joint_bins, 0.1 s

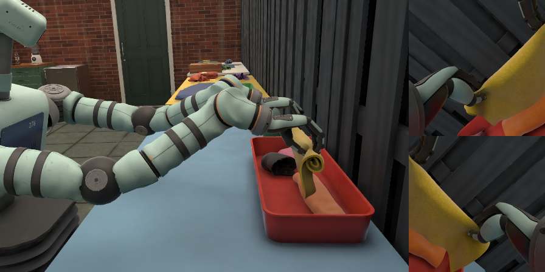R joints 89 14 -10 51 15 -65 47, 833 -97 185, 53 -2 -85, 85 -2 53, 8, tips 12 29 104, 17 49 105, 3 50 105. L joints 92 13 -13 46 16 -61 46, 837 74 190, 53 0 -85, -85 2 -53, 7, tips 14 -30 104, 18 -49 105, 4 -50 105. Torso joints 135. Base. Camera 640 -767 425, -5 96 -29, 100 4 -4

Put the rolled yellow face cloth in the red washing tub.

128 128 128 129 128 127 128 0 128 128 128 128 128 128 128 128 128 128 128 128 129 128 127 128 0 128 128 128 128 128 128 128 128 128 128 128 128 128
